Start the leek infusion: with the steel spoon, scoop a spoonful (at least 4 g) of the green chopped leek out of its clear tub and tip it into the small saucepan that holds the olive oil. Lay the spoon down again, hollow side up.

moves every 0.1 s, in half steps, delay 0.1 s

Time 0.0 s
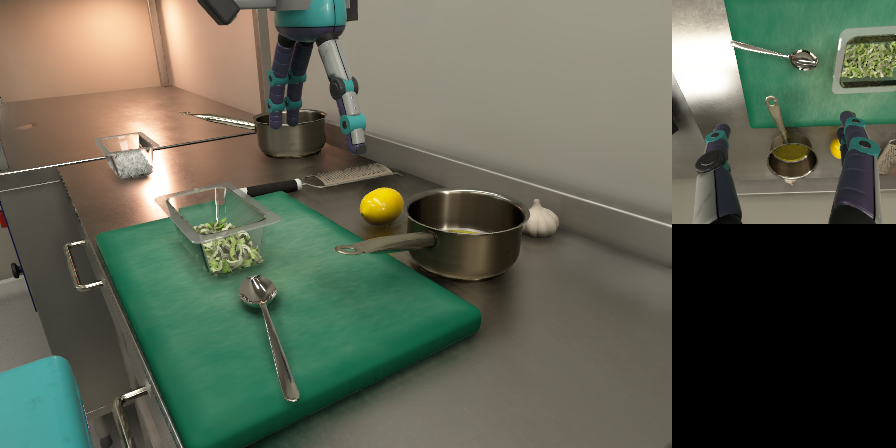C524 R492527357500600500446500584106t500437622i510562623m490562623e441475316

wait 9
R499502498500502500500t500501500i500499500m500499500
R498510494498516501500t500509500i500491500m500491500
R496520488498530501500t500512500i500488500m500488500
R495524486500536503500t500511499i500489499m500489499
R492524486500536503500t500508499i500490499m500490499
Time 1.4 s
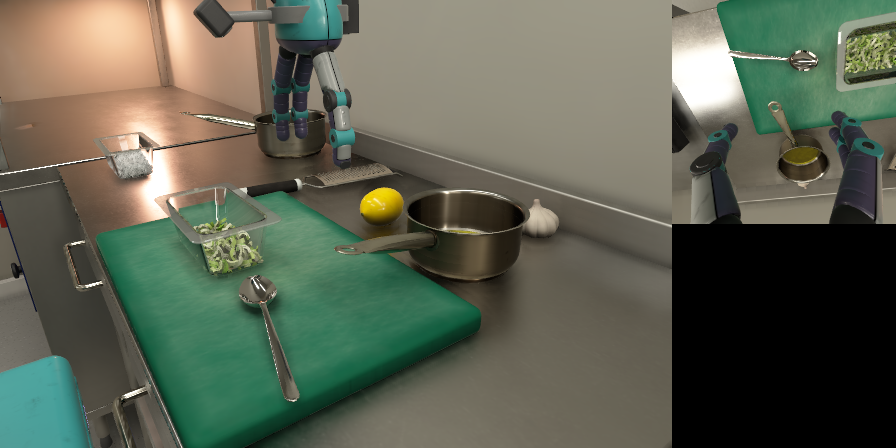C524 R491530355499600499459500591091t500446623i510552624m490552624e440475315

R493524485500536503500t500506500i500489496m500489496
R493522485500536503500t500506500i500488492m500488492
R493522485500536503500t500506498i500486487m500486487
R493524485500536503500t500507495i500489489m500489489
R493524485500536503500t500508492i500490494m500490494
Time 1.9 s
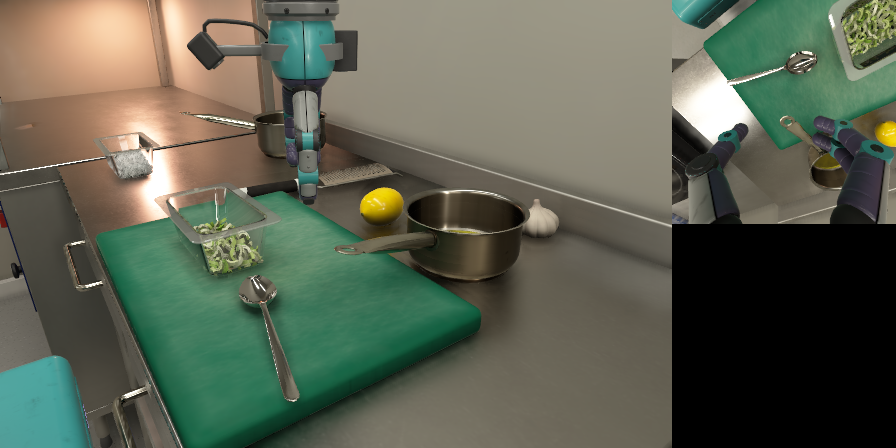C524 R489536351496600500493500600061t500457621i510532613m490532613e438474313

R495524486500536503500t500510489i500490498m500490498
R495524486500536503500t500511490i500495499m500495499
R492524486500536503500t500509494i500495500m500495500
R493522485500536503500t500506498i500496500m500496500
R493522485502536503500t500505500i500496500m500496500
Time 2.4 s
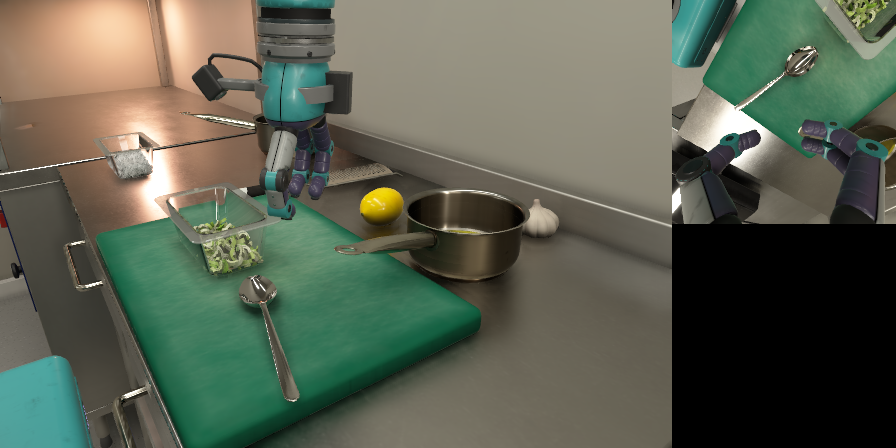C524 R487543347494600502528500596036t500472608i510522609m490522609e437473311

R493524485502536503500t500506500i500500499m500500499
R493524485501536502500t500508498i500498499m500498499
R495524486501536502500t500503500i500499500m500499500
R495524486501534502500t500502499i500497499m500497499
R493522485501536502500t500506497i500492497m500492497
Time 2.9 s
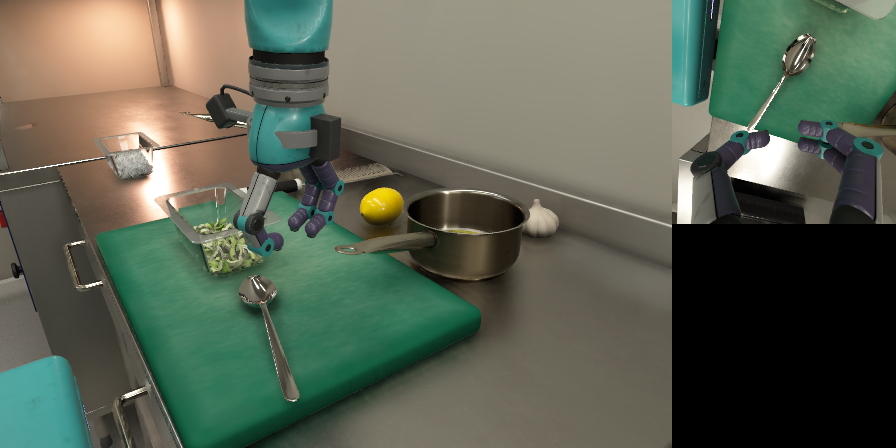C524 R486550343493600506559500581025t500480608i510519609m490519609e436473309

R493522485501536502500t500501500i500499500m500499500
R492524486502536503500i500502501m500502501
R492524486502536503500i500504502m500504502
R493524485501536502500
R493524485501536502500
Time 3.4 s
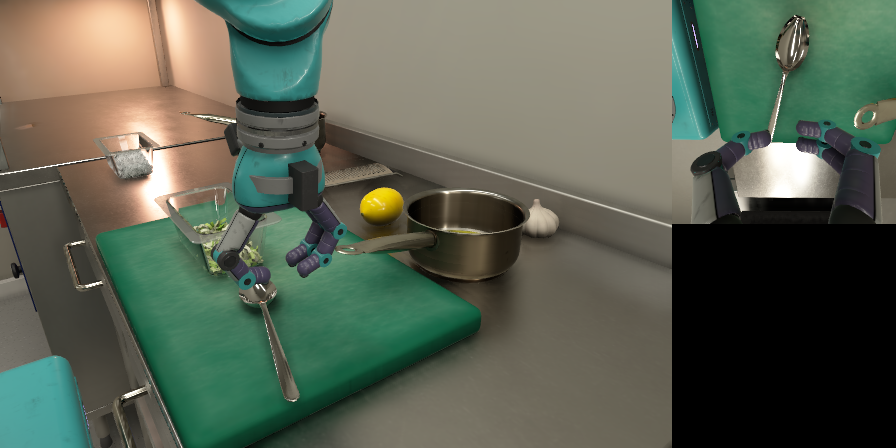C524 R484556339493599510583500555023t500481608i510518609m490518609e434472307

R493522485503536500500
R493522485503532500500
R495514491500520500500
hold
R500500500500500500500
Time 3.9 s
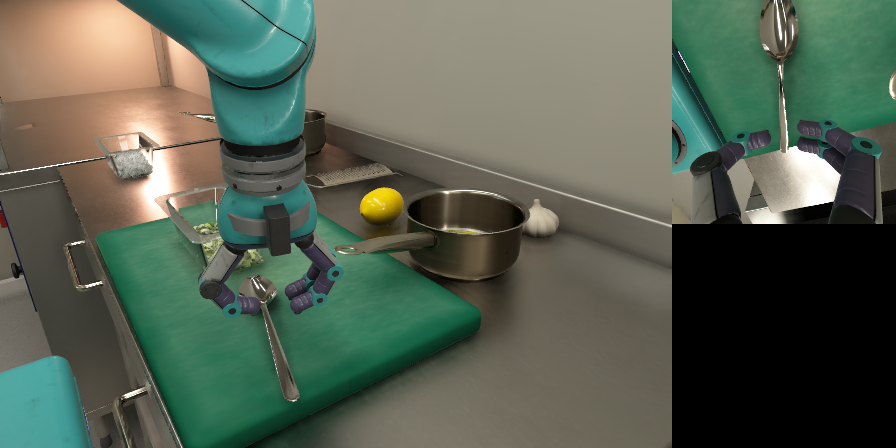C524 R482561336496599513595500532023t500481608i510518609m490518609e433472306

hold
hold
R502520493
R503542488
R503544488
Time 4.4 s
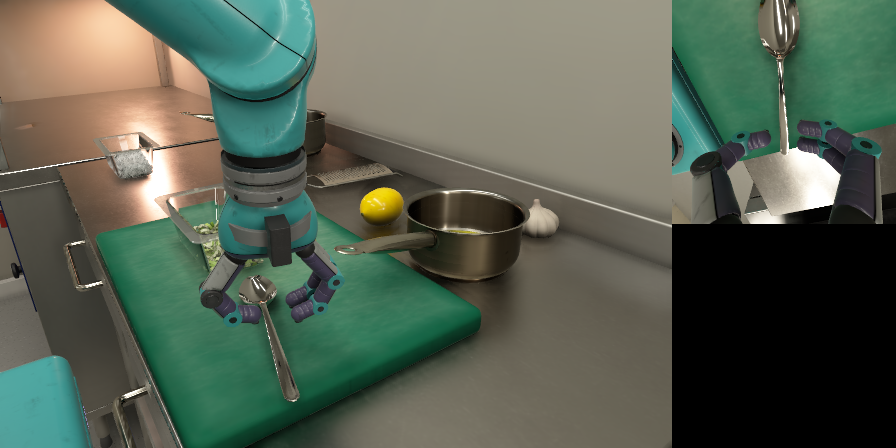C524 R482564335495599513595500532023t500481608i510518609m490518609e433472306

R503536490
R501528494
R500522497
R500516500
R500512500
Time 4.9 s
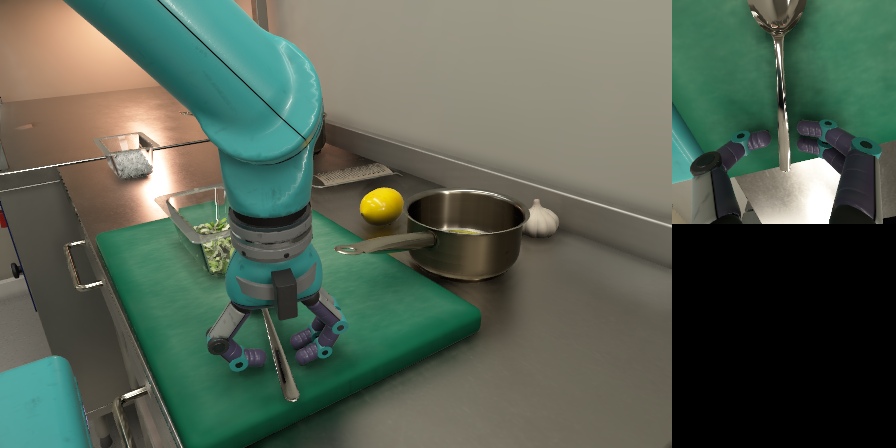C524 R483573333495599513595500532023t500481608i510518609m490518609e439473308

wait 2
Rt500499501m500501502
hold
Rm500501503
R500500500m500502503
R500498500
R498498501
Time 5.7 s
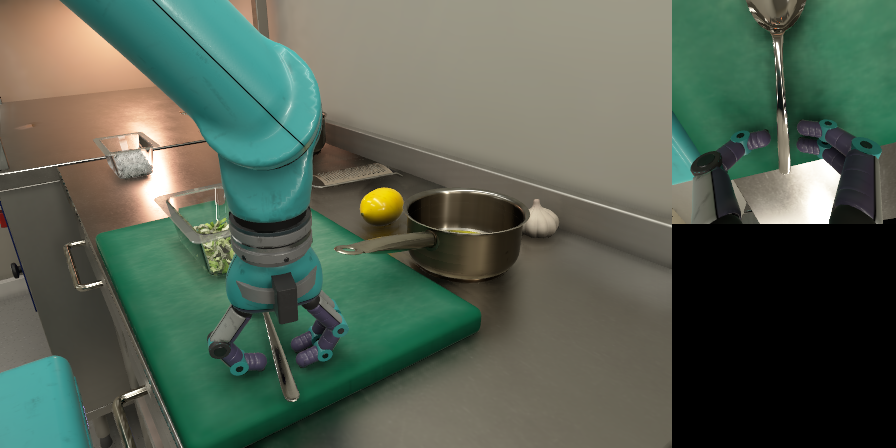C524 R483573333496599513595500532024t500480608i510518609m490518609e439474308

Rm500502502
Rm500502502
hold
Rt500505500i500496500m500496501
Ri500495500m500495500
Ri500495500m500494499
Rt500503499i500495500m500494499
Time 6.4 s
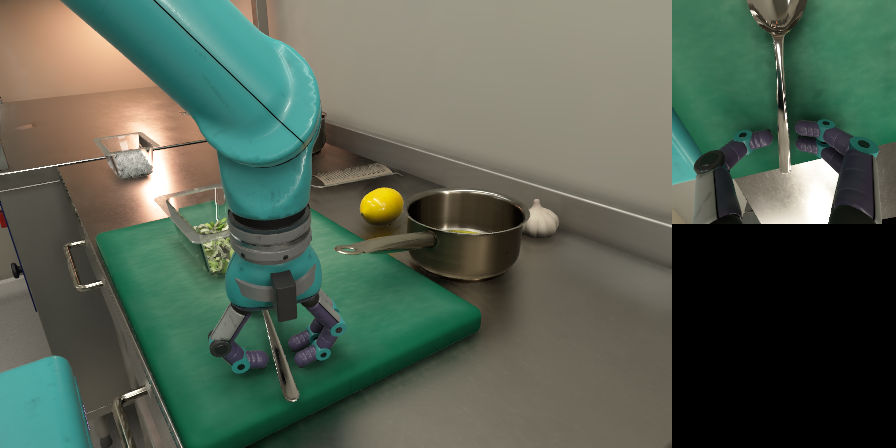C524 R483573333496599513595500532018t500483609i510516609m490516610e439474308

Rt500503500i500495500m500495500
Rt500503500i500495500m500495500
Rt500503500i500495500m500495500
Rt500504500i500495500m500495500
Rt500500499i500500499m500499499
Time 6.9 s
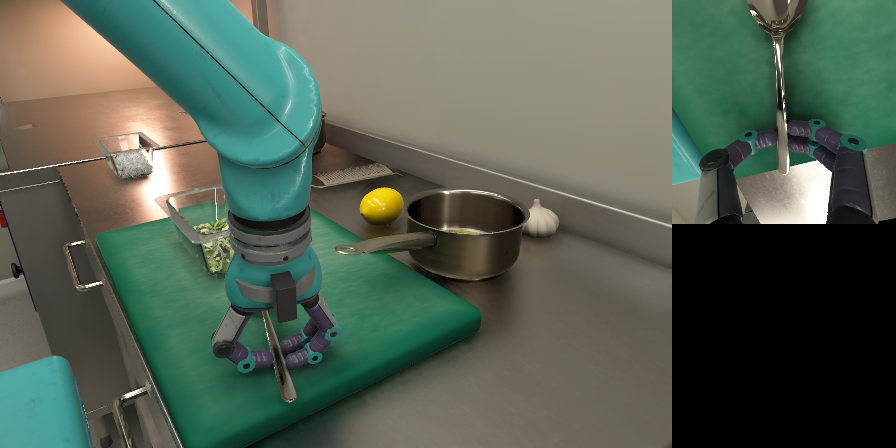C524 R483573333496599513595500532007t500487609i510509609m490509609e439474308

Rt500503497i500498498m500498498
hold
Rt500504498i500497499m500496499
Rt500503499
hold
Ri500497499
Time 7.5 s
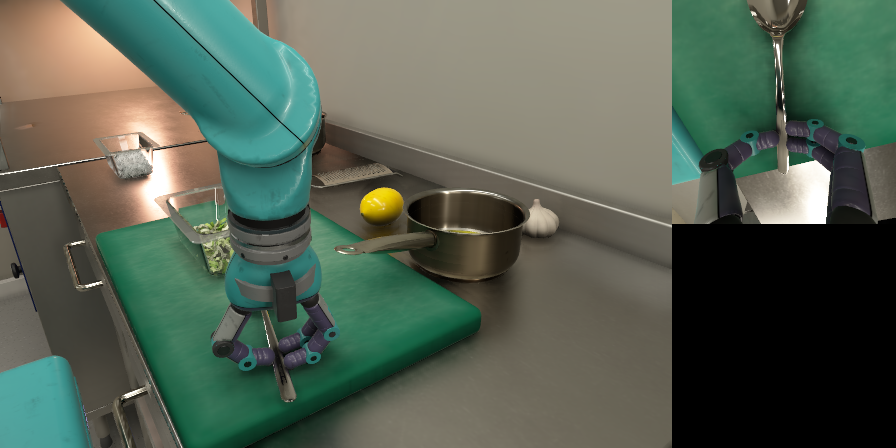C524 R483573333496599513595500532005t500488607i510508609m490508609e439474308

Rm500497498
R500494500
R500486500
R502474499
R500466500
R500454500
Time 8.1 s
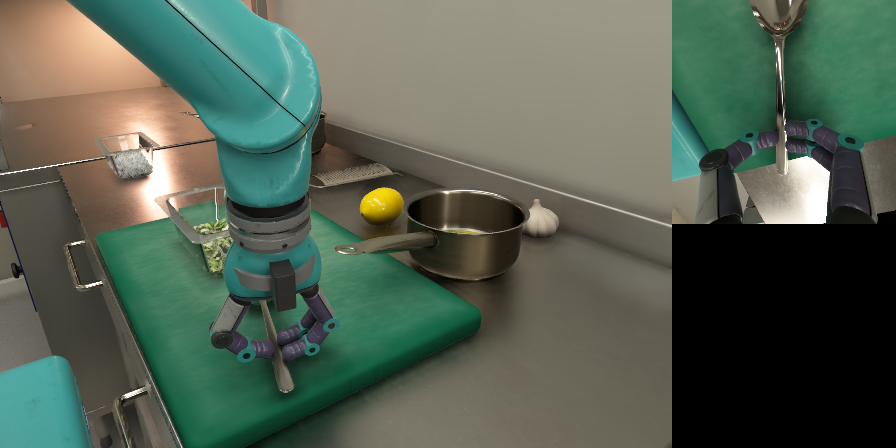C524 R483570333496599513595500532005t500488608i510507609m490507609e437473307

R500450500
R500468500
hold
hold
hold
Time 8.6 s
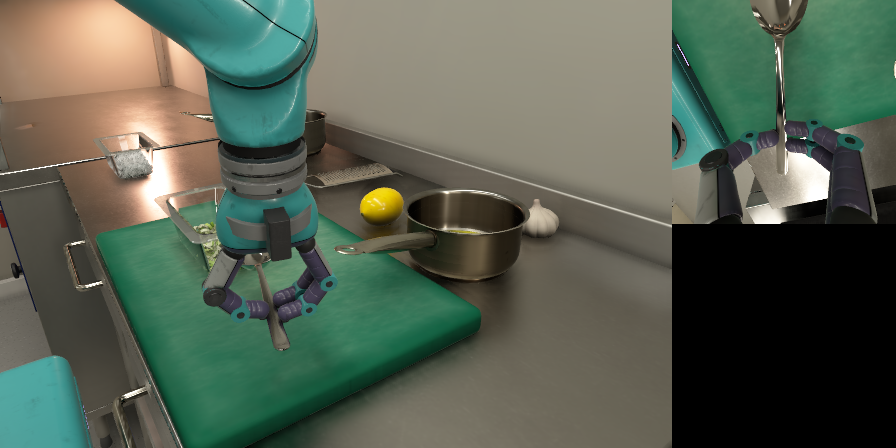C524 R483561333496599513595500532005t500488608i510507609m490507609e432472305

R497462515
R493426530
R490428536497498500500
R491444537494496499500
R492456539488492497500
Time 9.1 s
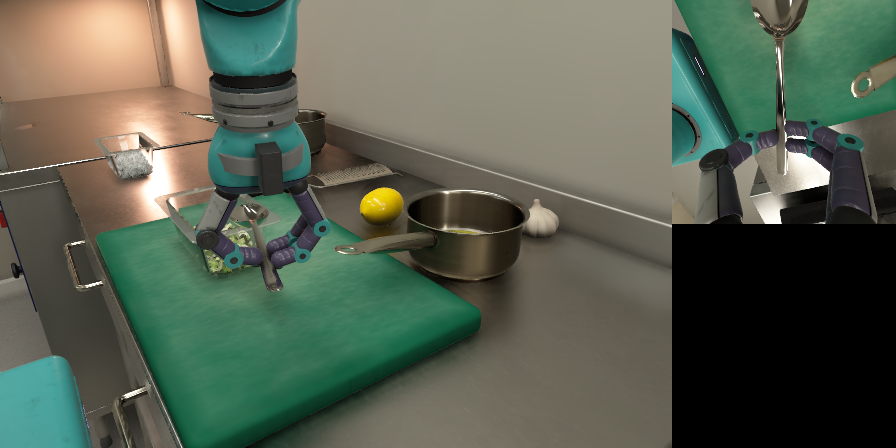C524 R481549339496599512595500533005t500488608i510507609m490507609e428472304

R492462539481488495500
R491470535478484491500
R493478530476484488500
R494484525476484488500
R494490522476482488500
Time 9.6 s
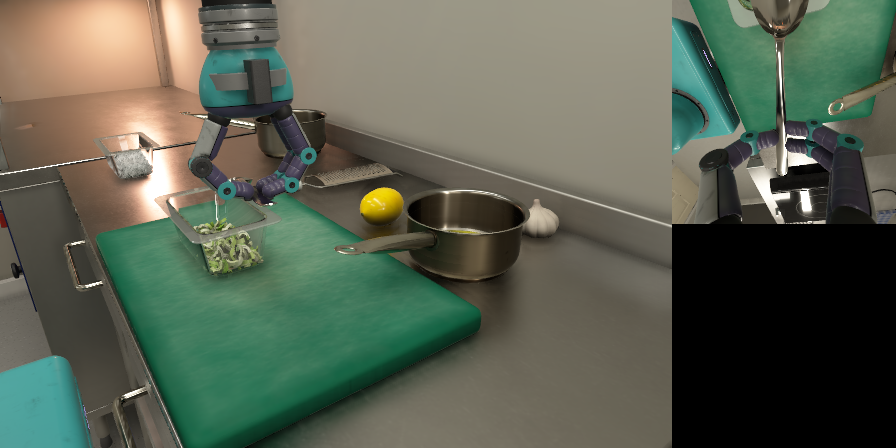C524 R479539348503600493590500543005t500488608i510507609m490507609e430472308

R495494519476482488500
R495496516477484487500
R497498510487490493500
R500500503t500503499i500497498m500498500
R500500500500500500500
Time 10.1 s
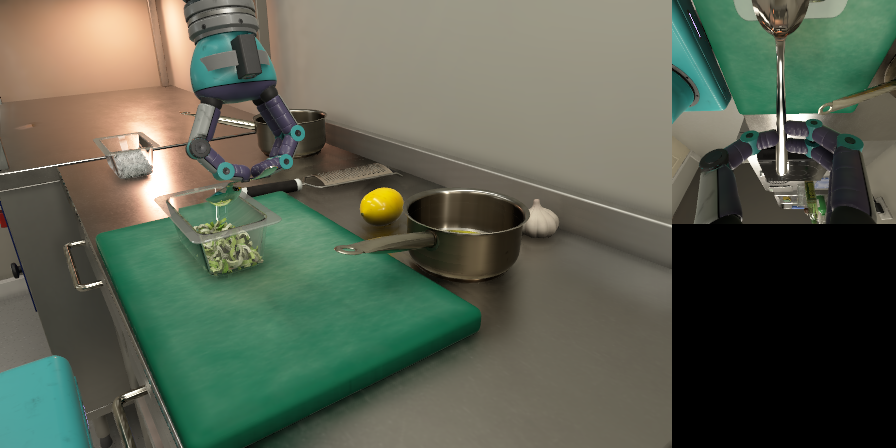C524 R478538352516595475583501556005t500488608i510507609m490507608e431473314

hold
R498500501499500498500
R496498505488500491500
R493494513476500486500
R489494519471500482500
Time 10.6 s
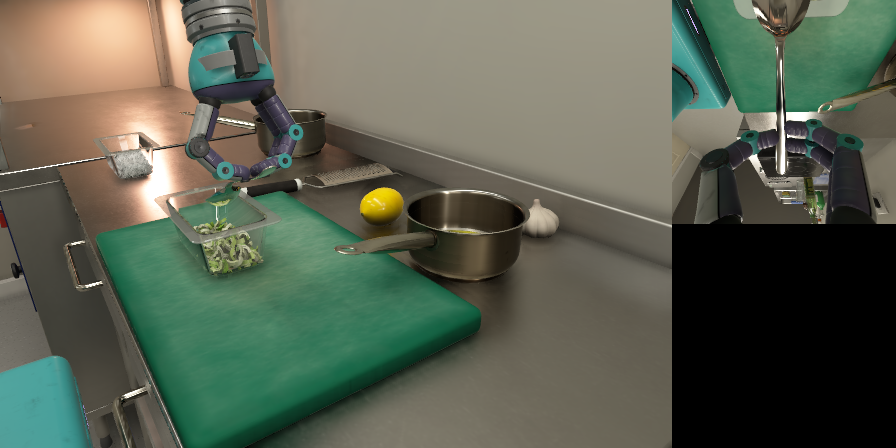C524 R478537353518594471583501556004t500488608i510507609m490507609e432473315

R487496520471500482500
R486498521471500482500
R487502523470500480500
R486506524470500480500
R484508525473500481500
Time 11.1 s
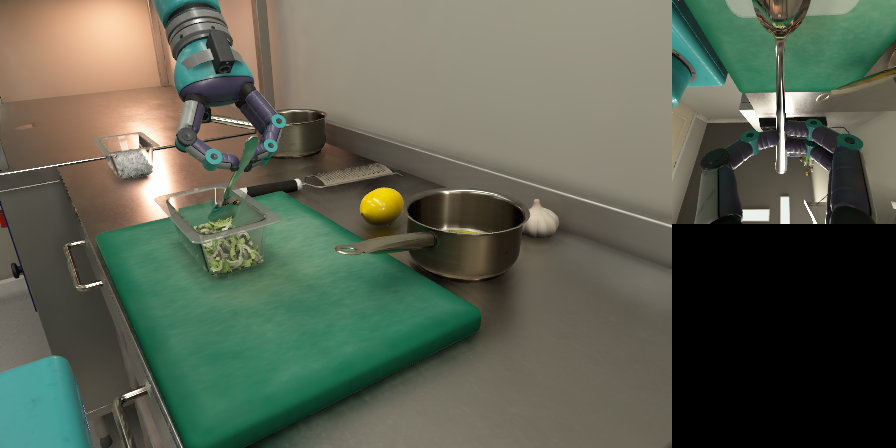C524 R475536358534577446583502555004t500489608i510507609m490507609e433477329

R486514524475500484500
R487518520480500487500
R491522512490500493500
R497522502
R500524497505498504500
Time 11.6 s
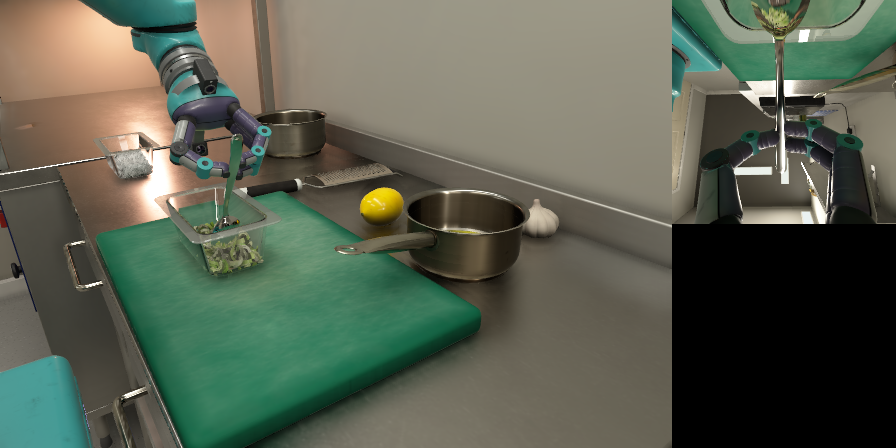C524 R471540363543560432584502555004t500489608i510507609m490507609e432484341

R503526498510498507500
R502524496518500514500
R502522496526500518500
R500522500529500518500t500504498i500497499m500498499
R496524505528500516500
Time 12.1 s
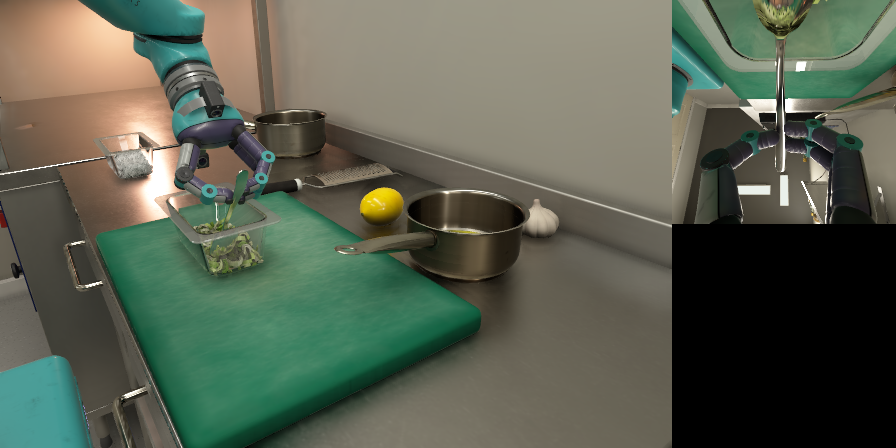C524 R472547363537572441583502556004t500488609i510507608m490506609e433482337

R494524512525500516500
R491522515522500516500
R489520516520500513500
R488518517519500511500
R489516519516500511500
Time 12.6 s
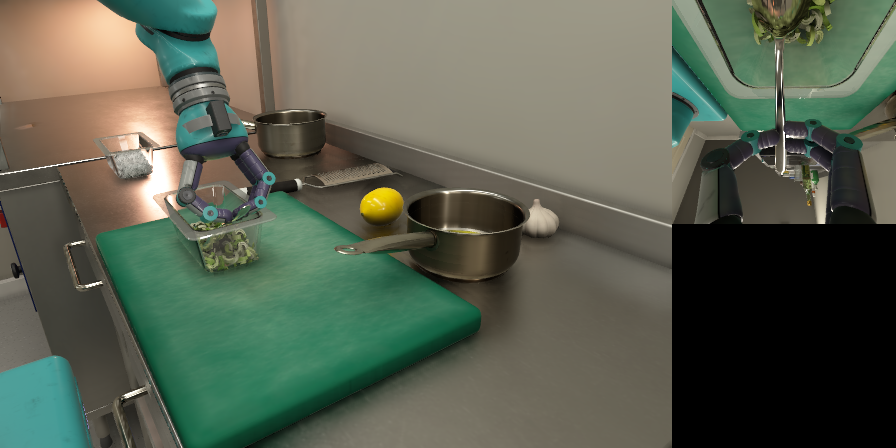C524 R469554366526588459583501556003t500489609i510506609m490506609e434479332

R487514520513500510500
R486512521510500507500
R486510521509500505500
R493506513
hold
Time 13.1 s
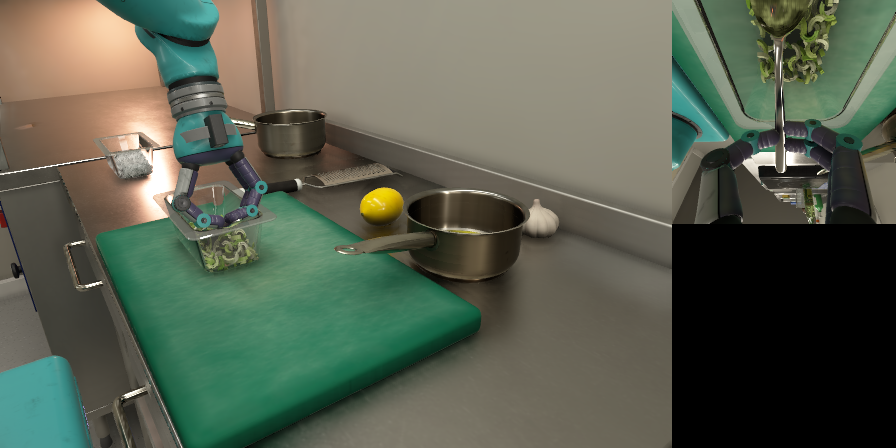C524 R466557372519593470583501556003t500489609i510506609m490506609e434479332

hold
R500502500
hold
hold
hold
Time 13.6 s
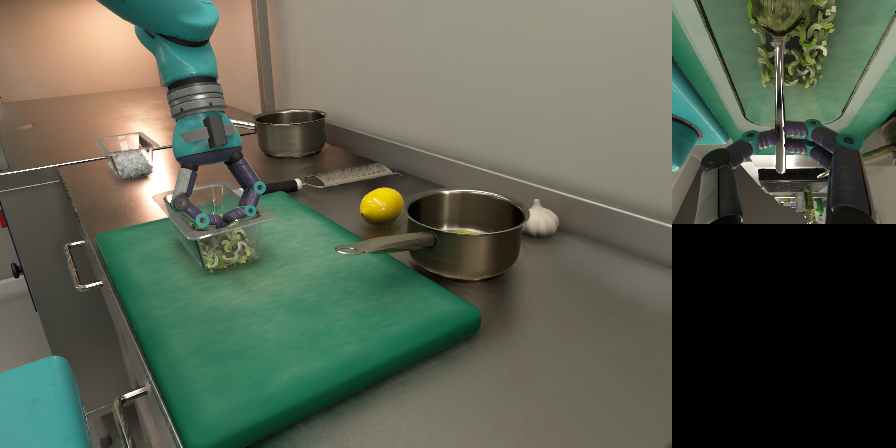C524 R465557373518594471583501556003t500489609i510506609m490506609e434479332

hold
hold
hold
hold
hold
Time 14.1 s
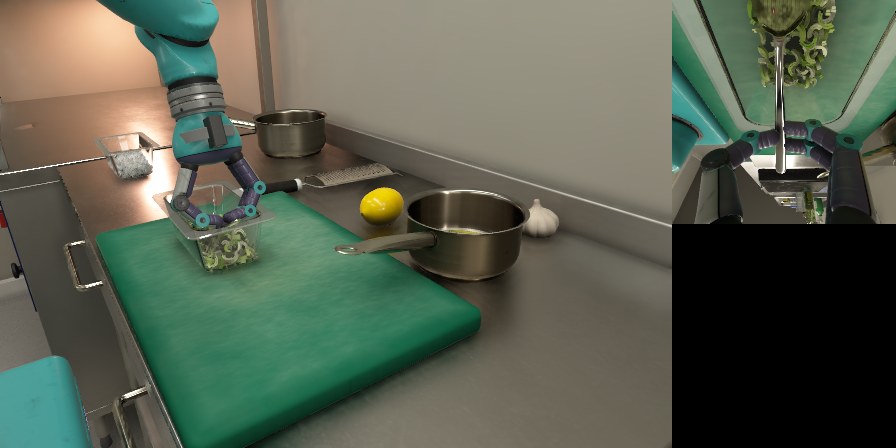C524 R465558373518594471583501556003t500489609i510506609m490506609e434479332

hold
hold
hold
R502496496505500504500
R502492493510502507500
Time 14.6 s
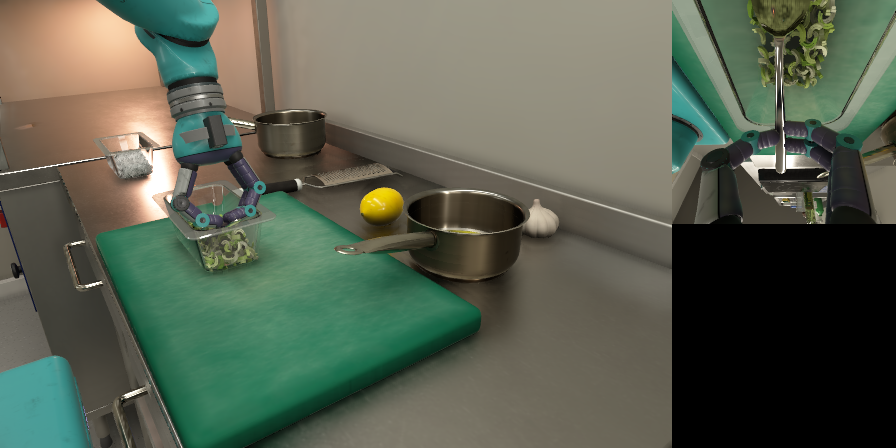C524 R465558373518594471583501556003t500489609i510506609m490506609e434479332

R503494490519502511500
R505498491525500516500t500505497m500499500
R505502494527500519500m500497499
R504504495529500518500
R502502496529500518500
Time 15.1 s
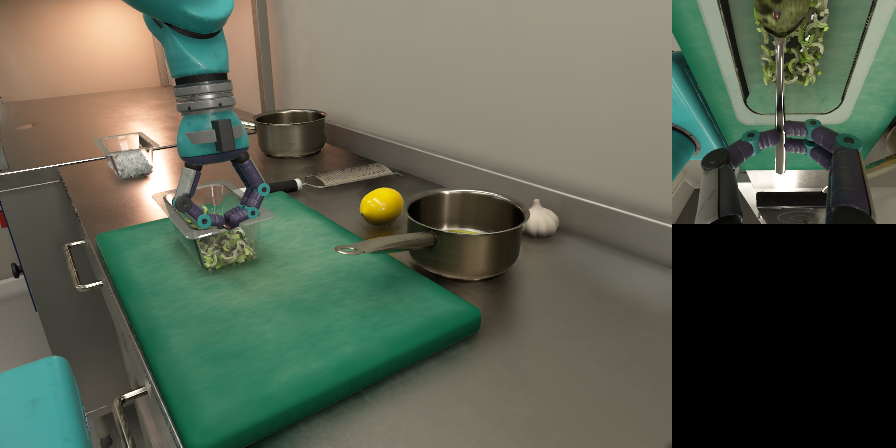C524 R466557371506599489583501555003t500489609i510506609m490506609e434476323

R502502496530500520500
R503502498530500520500
R503500498529500518500
R509488495529500518500
R512478493526500518500
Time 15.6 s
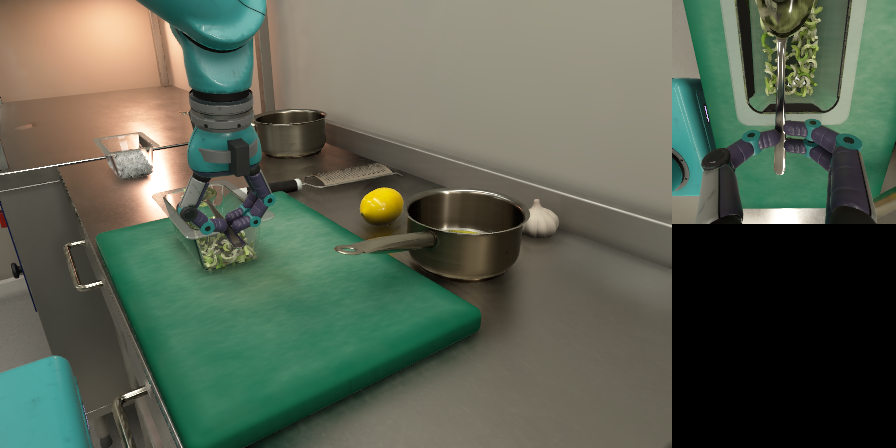C524 R466558371489598517583500555002t500489609i510506609m490506608e434474316

R509482495517500512500
hold
hold
hold
hold
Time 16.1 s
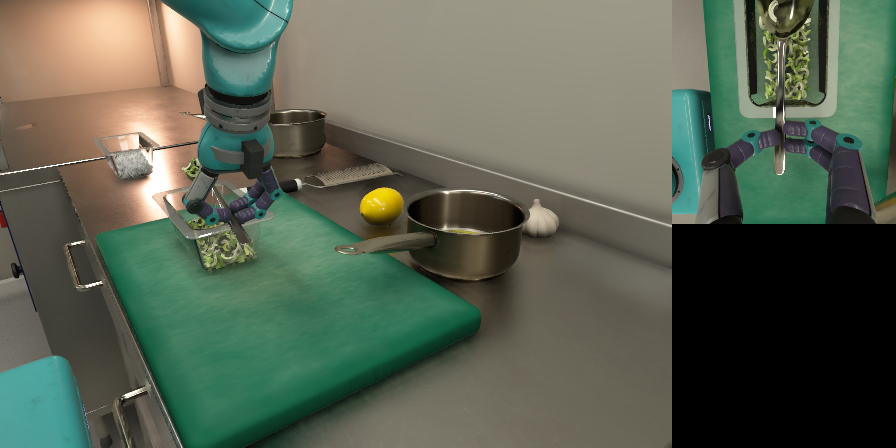C524 R468554370480594529583500555002t500489609i510506609m490506608e435473313

hold
hold
R502500499500508500500
R502500496500516500500
R504500495502524499500
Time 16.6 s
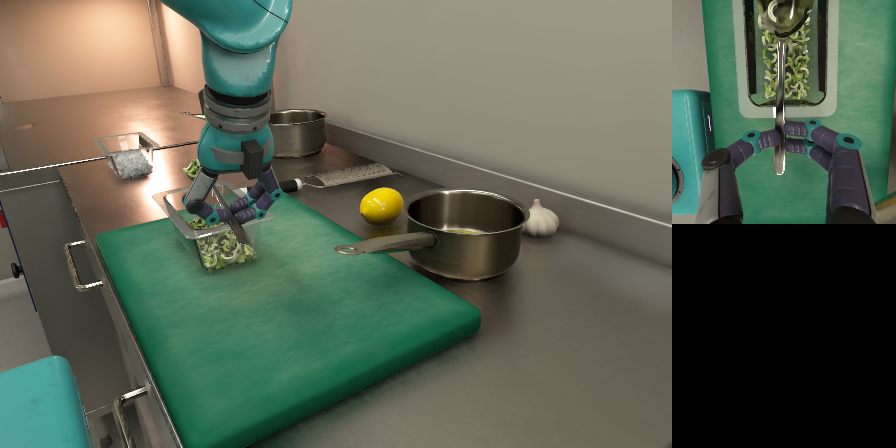C524 R468554370481594530585500553002t500489609i510506609m490506608e435473313

R504498495500530500500
R505498494500538500500
R506498495500546500500
R508498497500550500500
R509498498500550500500
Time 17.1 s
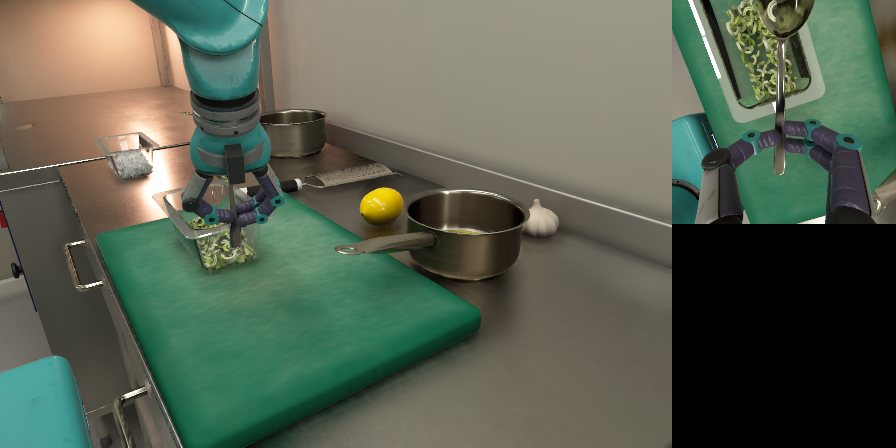C524 R469554369492594534597500524002t500490609i510506609m490506608e431472309

R508496501501548502500
R508496501501548502500
R511498504500550500500
R512498506500550500500
R512496506501550502500
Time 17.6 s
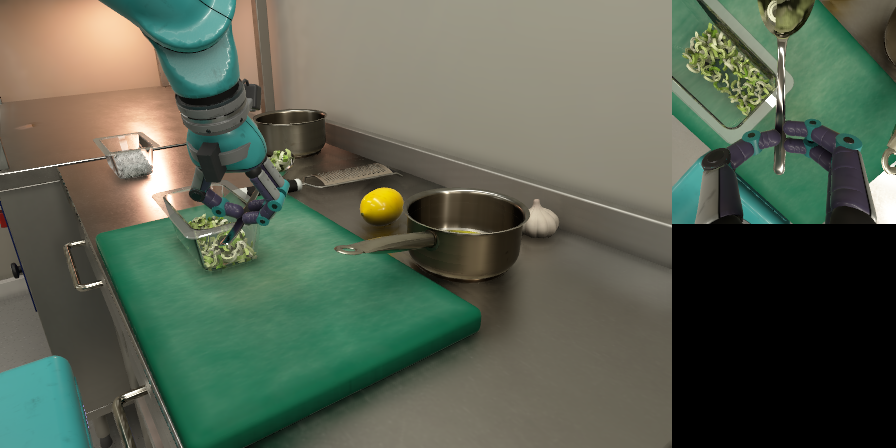C524 R472553369508594535597501477002t500490609i510506609m490506608e427472306

R512496506502550503500
R513496507501550502500
R516496511501550502500
R514496512501550502500
R516496511501550502500
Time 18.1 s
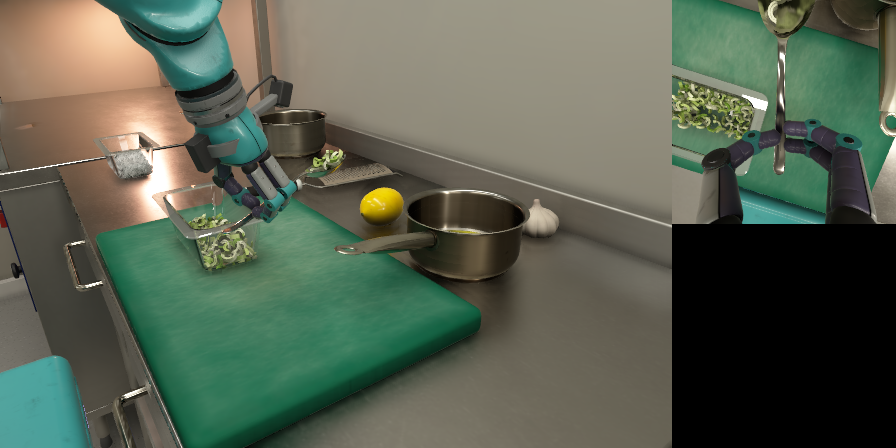C524 R476553371521594528576503435002t500490608i510506609m490506608e427472308

R518496514503550500500
R519494518504550502500
R524496527502548506500
R529496538502548509500
R534496547503548510500
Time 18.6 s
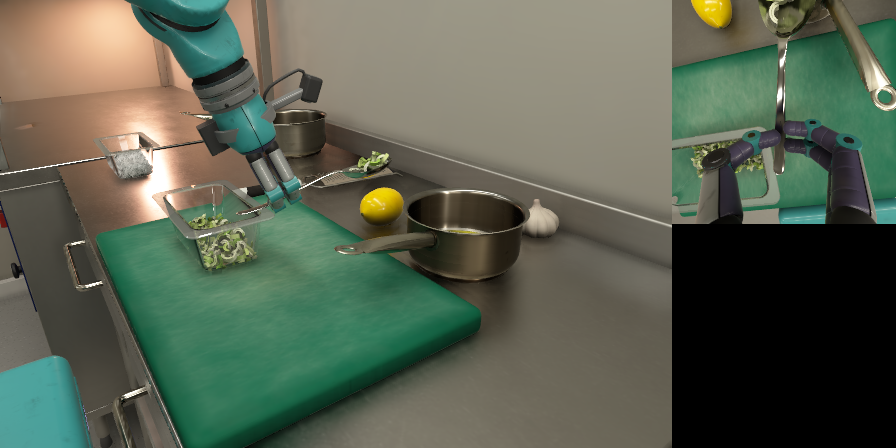C524 R482551376529594518538506408002t500490608i510506609m490506608e431473315

R538496552504548512500
R540494555505546516500
R542494554507542519500
R540492545510536520500
R537486532513532523500
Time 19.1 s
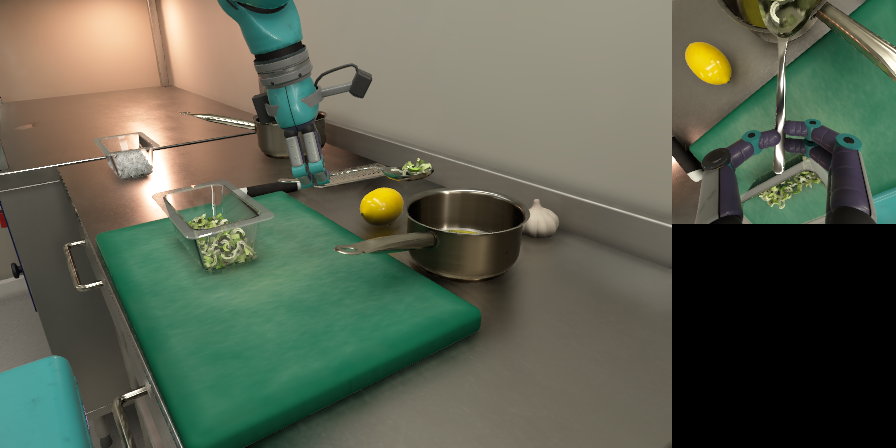C524 R492550390521597509493511401002t500490608i510506609m490506608e443481331

R533478520516526531500
R531472511518520537500
R529468505521516540500
R525466503522514541500
R526468500523512543500
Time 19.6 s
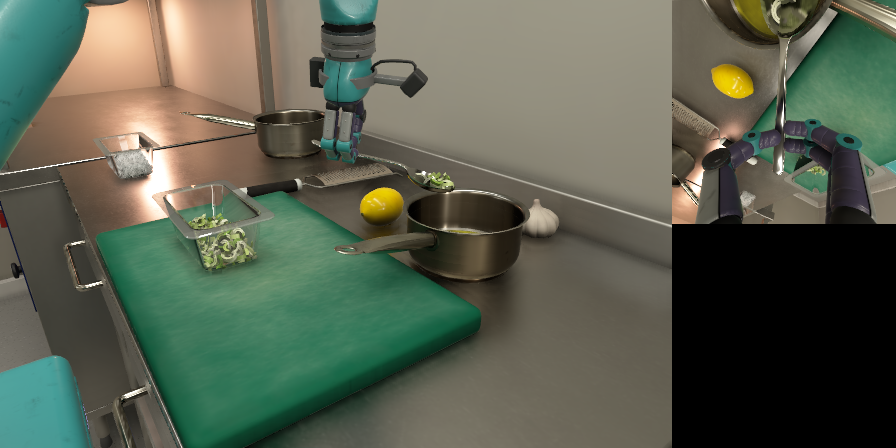C524 R500544395494597521465518408002t500490608i510506609m490505608e457491336

R526470498525510542500
R528474496526512540500
R529476495529512538500
R533480490531514537500
R532482486531518534500
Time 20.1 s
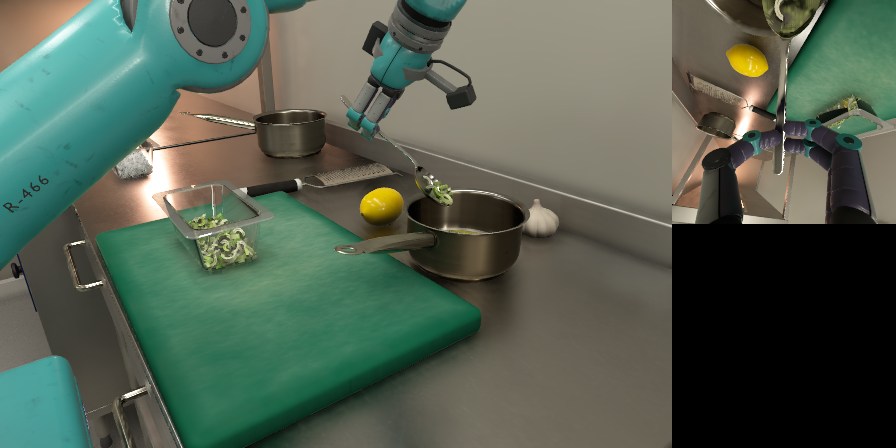C524 R507535395463581546447522418002t500490608i510506609m490505608e474505335

R529484485532524531500
R526488485531528527500
R523492487527532519500
R518494491524534514500
R515494493523538510500
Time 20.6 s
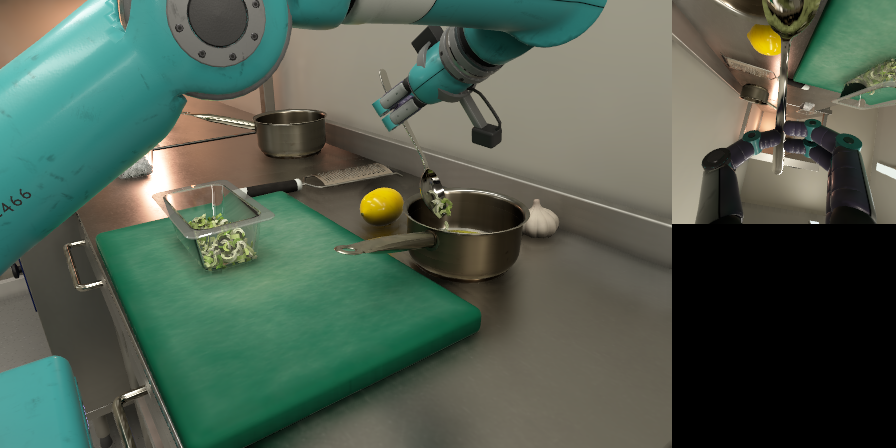C524 R515531392459552575424526440001t500490608i510506609m490505608e477501324

R514494495522542509500
R511496494519544508500
R509498495518546507500
R508498497517546502500
R505498496514546502500
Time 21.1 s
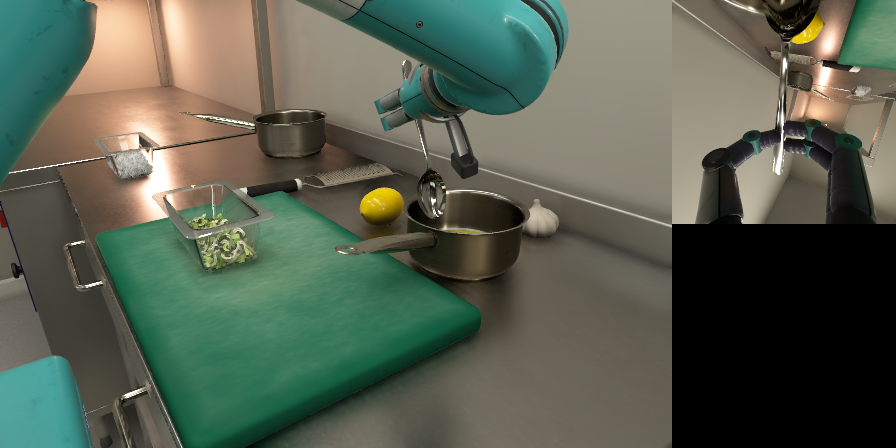C524 R519529391490532594406527481001t500490608i510506609m490505608e467488317

R502498499514548502500
R502498499513548500500
R500500500509542498500
R500500500508534497500
R500500500506526498500
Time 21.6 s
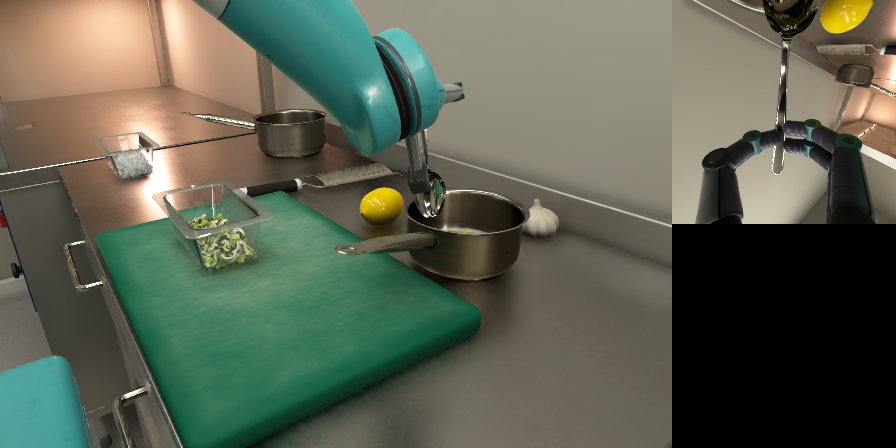C524 R520529391531520593407527525001t500490608i510506609m490505608e454480315

R500500500504520499500
hold
hold
hold
R500500500498494501500
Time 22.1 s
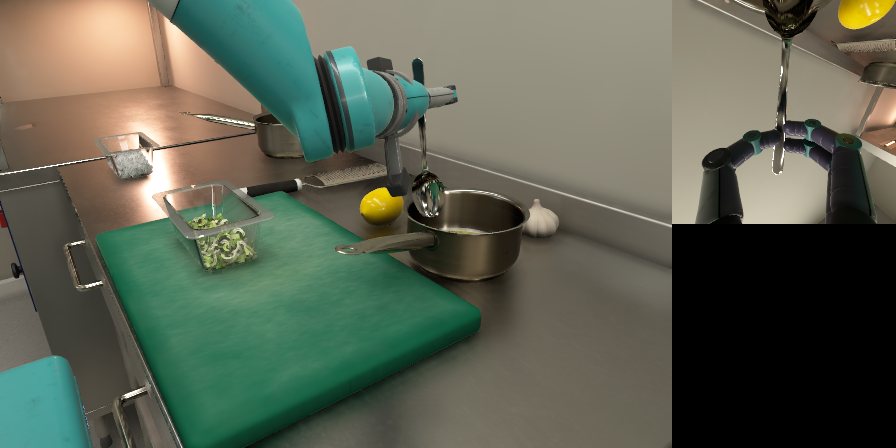C524 R521529390544517588412527539001t500490608i510506609m490505608e450478316

R500500500497486502500
R503498500496476501500
R503498500494468502500
R500500500491462502500
R499500498488456501500
